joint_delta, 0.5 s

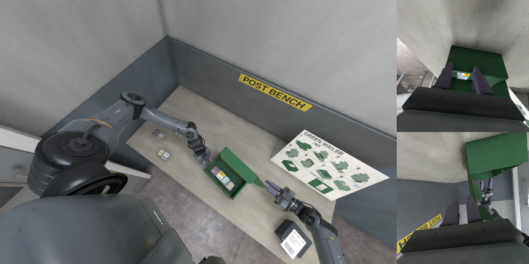R joints 52 34 -99 45 -22 66 27, 503 -180 156, -4 94 -33, -100 -4 0, 21. L joints 37 47 -83 96 -38 -11 30, 344 129 91, 2 -50 -86, 100 3 0, 46. Torso joints 634. Base. Camera 199 45 944, 26 30 -92, 76 -65 0

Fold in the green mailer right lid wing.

R492499510502504500501500 L495498497493505501495500 B500500500
